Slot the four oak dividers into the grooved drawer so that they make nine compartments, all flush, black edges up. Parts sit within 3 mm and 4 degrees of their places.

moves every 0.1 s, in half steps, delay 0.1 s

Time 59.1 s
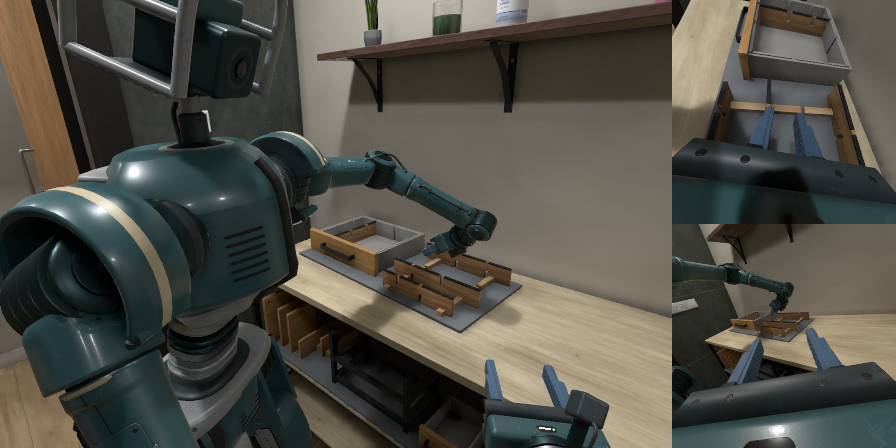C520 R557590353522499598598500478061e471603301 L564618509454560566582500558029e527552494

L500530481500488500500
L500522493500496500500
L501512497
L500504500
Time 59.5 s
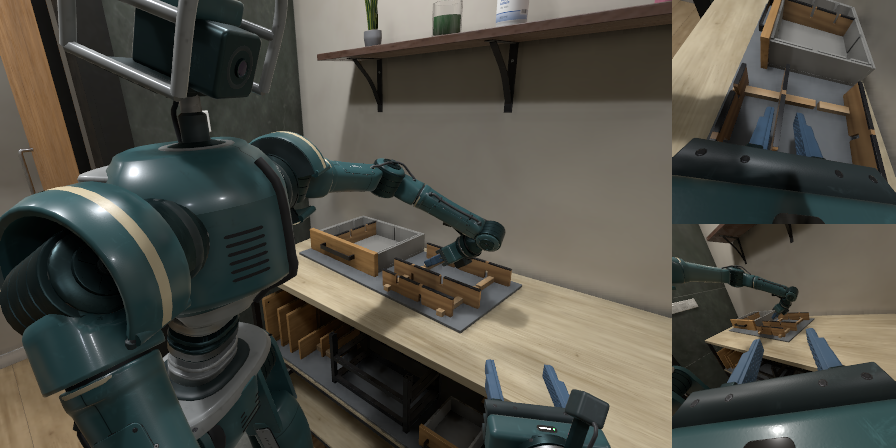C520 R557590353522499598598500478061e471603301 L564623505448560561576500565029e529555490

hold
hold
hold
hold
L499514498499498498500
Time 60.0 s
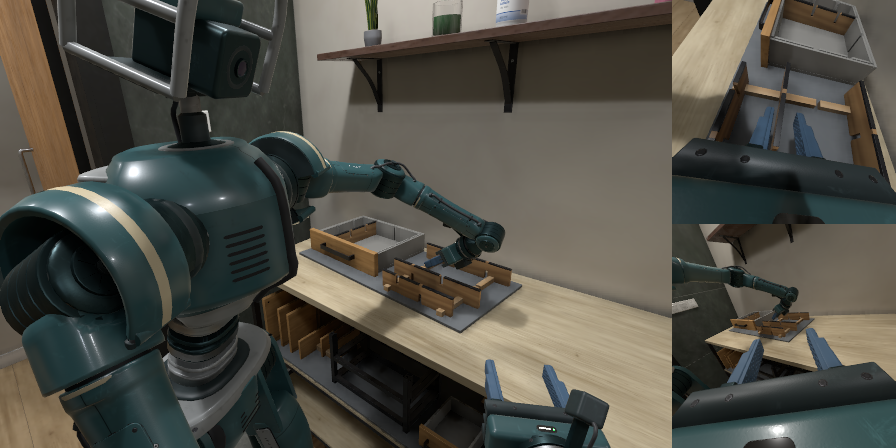C520 R557590353522499598598500478061e471603301 L564624505449560561577500564029e529555491

L496530498
L496538498
L499538498
L500528500
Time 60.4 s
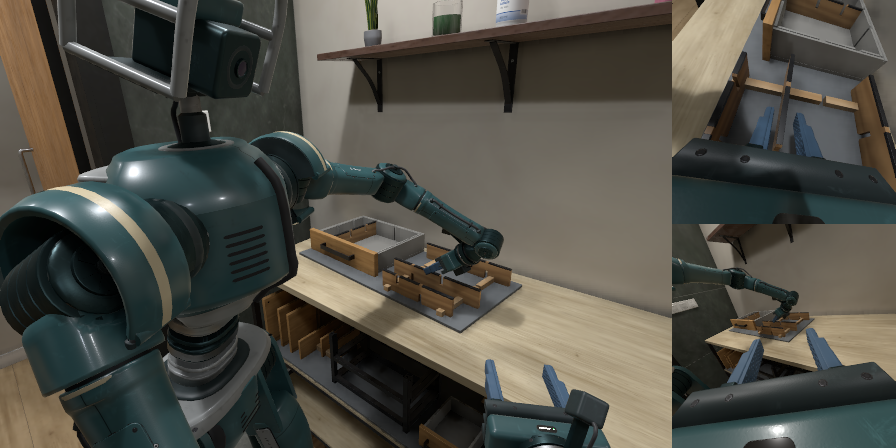C520 R557590353522499598598500478061e471603301 L563631505448560561576500565029e530558488

L500518500499500498500
hold
hold
hold
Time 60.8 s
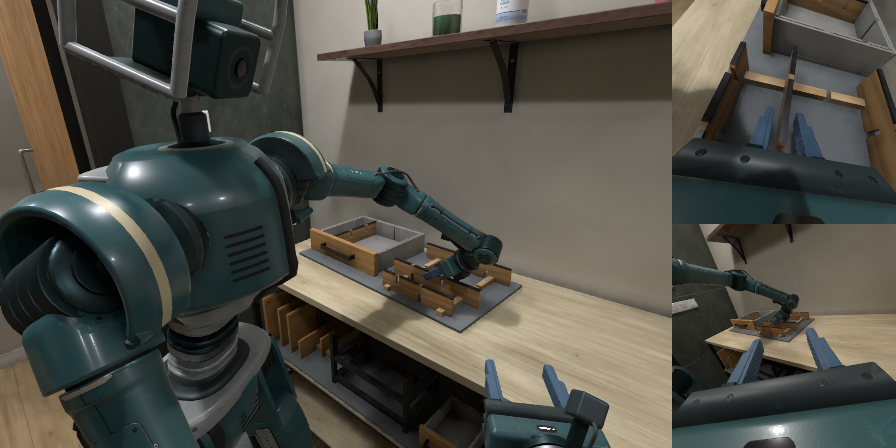C520 R557590353522499598598500478061e471603301 L563633505449561560576499565029e530559488

L502500499500500500472
hold
hold
hold
hold
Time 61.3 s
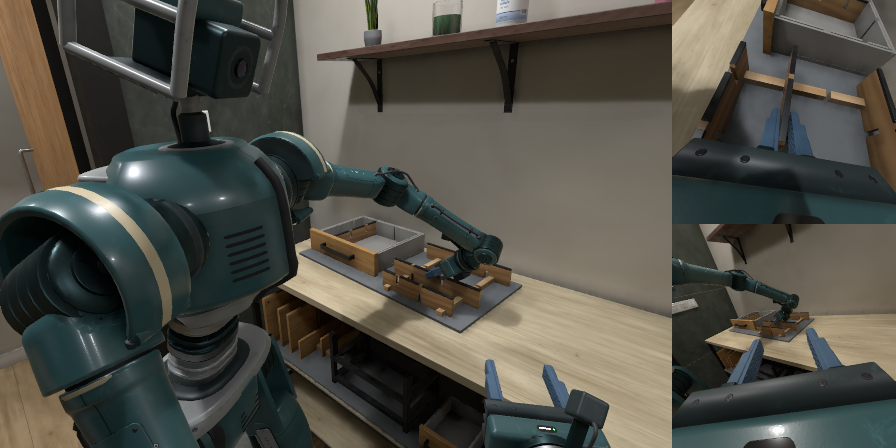C520 R557590353522499598598500478061e471603301 L563633504449561560576499565008e530559488

hold
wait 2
L500472500
L500442500
L499414503
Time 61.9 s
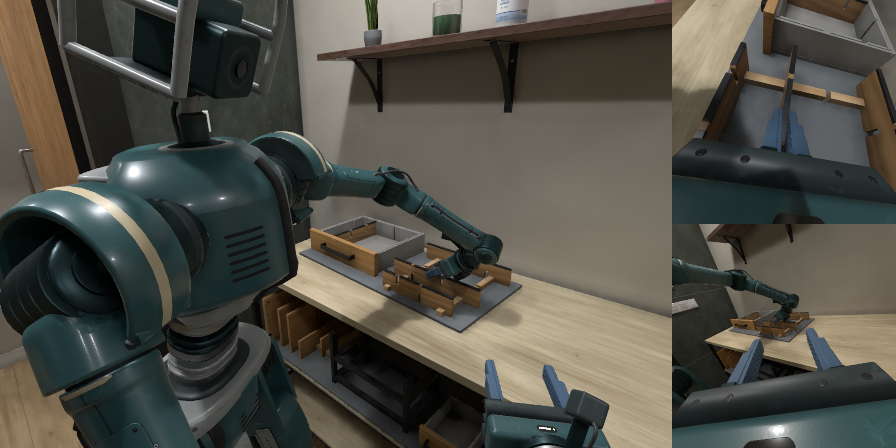C520 R557590353522499598598500478061e471603301 L564629504449561560576499565008e529557490

L494402509
L482412531
L466430558e453458549
L452460578e446464549
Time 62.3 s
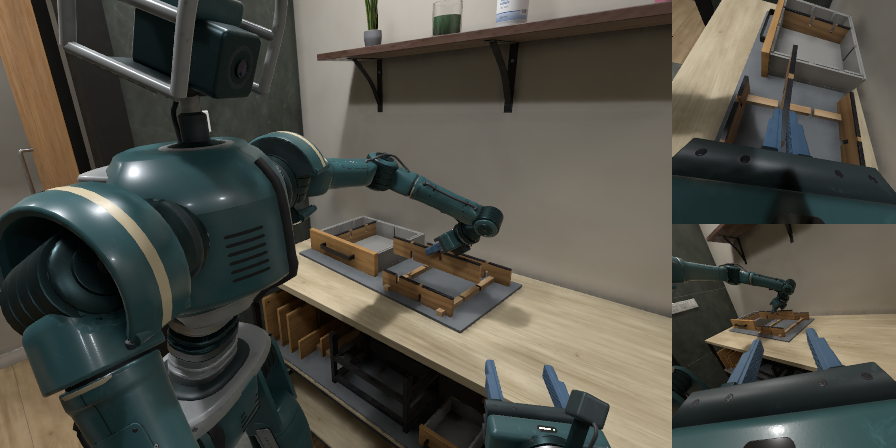C520 R557590352522499598598500478061e471603301 L561611509449561560576499565008e521548499

L445482589
L445496592
L445500592
L444500595
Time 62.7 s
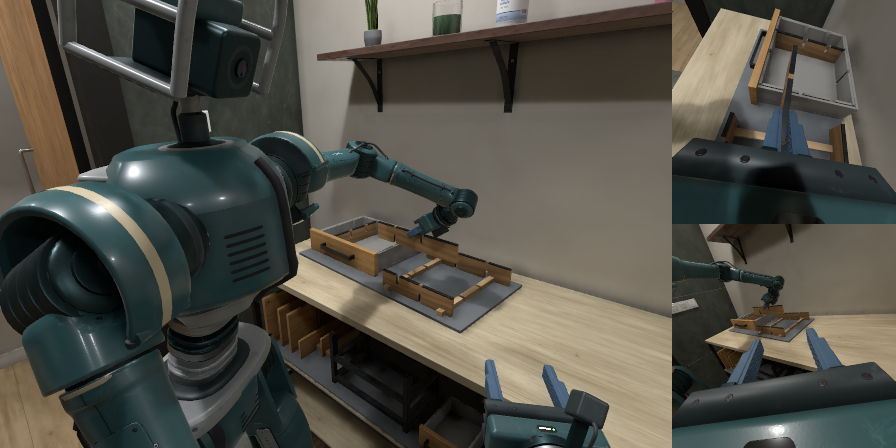C520 R557590353522499598598500478061e471603301 L550607527449561560576499565008e508543508

L445500592
L445500592500500500500
L445498592
L446498594
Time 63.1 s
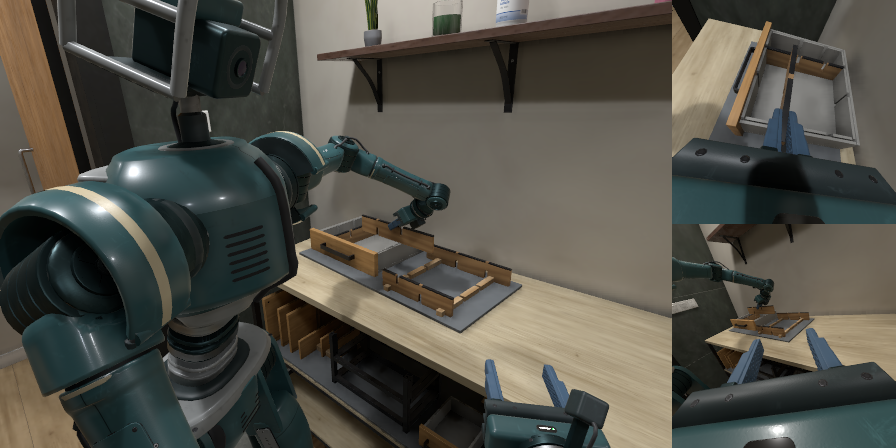C520 R557590353522499598598500478061e471603301 L537607547448561560576499565008e497540512

L446500594500500500500
L444500595
L445502589
L450506582
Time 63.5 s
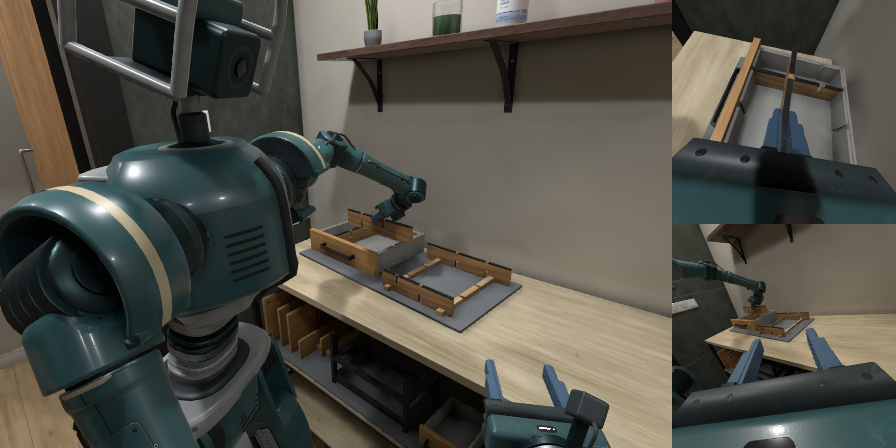C520 R557590353522499598598500478061e471603301 L524607569448561560576500565008e491537514

L459512569
L473516548
L484518527
L495514510
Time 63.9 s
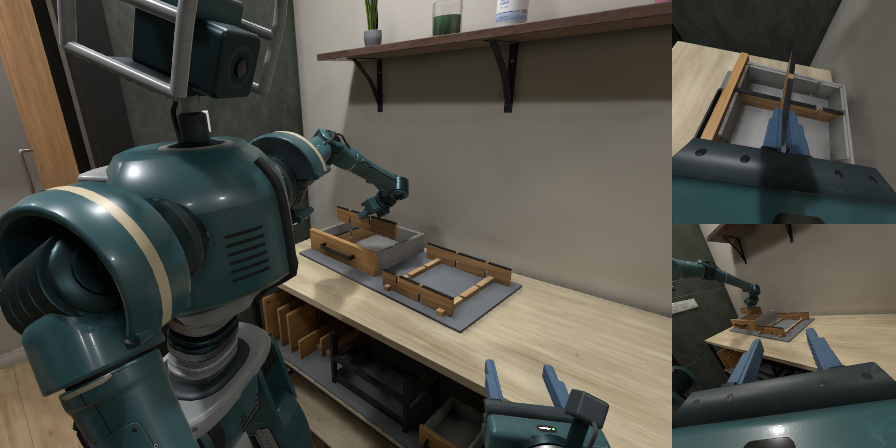C520 R557590353522499598598500478061e471603301 L517610580448561560576500565008e491537514

L499508503
hold
hold
hold
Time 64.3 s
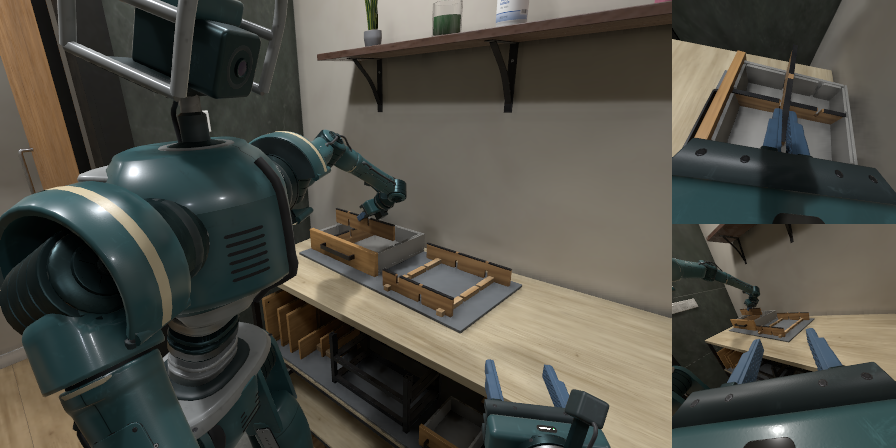C520 R557590353522499598598500478061e471603301 L517612581449561560576499565008e492537514

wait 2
L500506500
L500510500
L503514501
L503514501
L500516500
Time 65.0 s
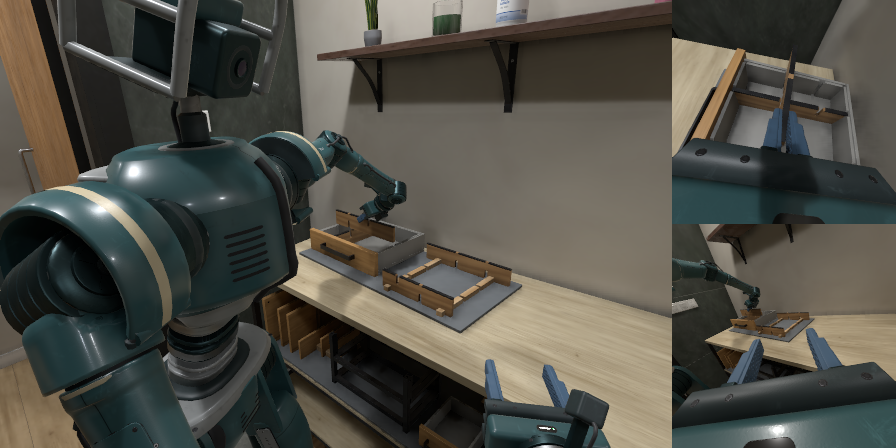C520 R557590353522499598598500478061e471603301 L517614581449561560576499565008e494539513

L499518498
L500522500
L500526500
L500532500
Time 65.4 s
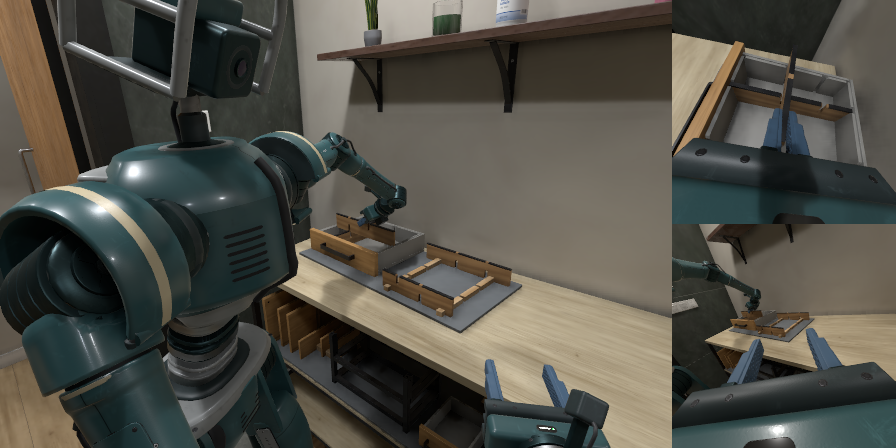C520 R557590353522499598598500478061e471603301 L517619581449561561576499565008e497540513

L499534498
L499534498
L500532500
L500530500
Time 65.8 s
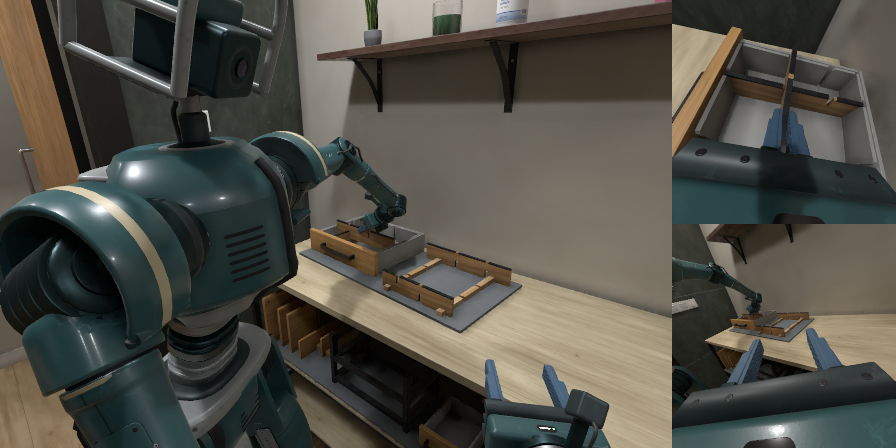C520 R557590353522499598598500478061e471603301 L517626581449561561576499565008e502544511

L500524500
L499516498
L499508498
L500504500
